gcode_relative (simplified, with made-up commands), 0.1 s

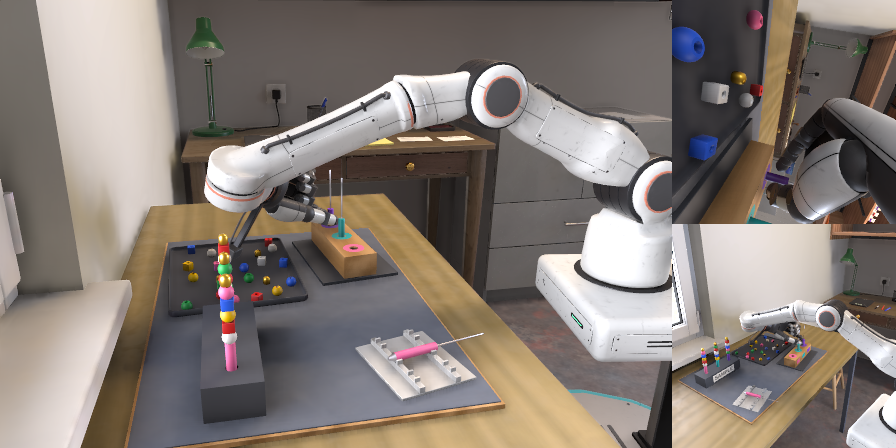R 627 -66 78, -77 -43 -47, 46 -89 5, 7, tips 21 46 176, 22 87 178, 9 62 100, -14 57 90, -31 56 79. Base. Camera 623 981 427, -2 -94 -33, -100 2 0

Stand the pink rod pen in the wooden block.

G91 G1 X7.0 Y9.3 Z6.3 A0.7 B-1.5 C0.0 S7.1
M100 (middle) -0.5 -0.5 1.0
M100 (ring) 0.1 -0.9 1.9
M100 (little) 0.3 0.1 1.1
